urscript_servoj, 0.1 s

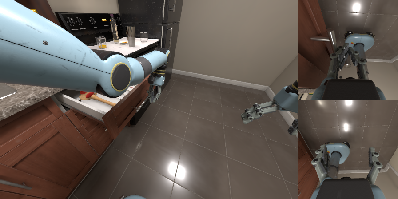R joints 30 0 87 0 -115 0, 515 -241 86, -1 0 -100, 0 -100 0, 104. L joints 48 -4 41 -3 -105 4, 540 200 21, -31 1 -95, 1 -100 -2, 0. Torso joints 469. Camera 150 37 384, 69 33 -64, 43 -90 0
servoj([0.5182, -0.0025, 1.5148, -0.0066, -2.0114, -0.0016]) # right
rq_move(0) # right
servoj([0.8343, -0.0738, 0.7207, -0.0487, -1.8404, 0.0660]) # left
rq_move(255) # left
set_torso([0.469])

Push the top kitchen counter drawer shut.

servoj([0.5187, -0.0057, 1.5146, -0.0113, -2.0119, -0.0022]) # right
servoj([0.8152, -0.0306, 0.7570, -0.0855, -1.8455, 0.0243]) # left
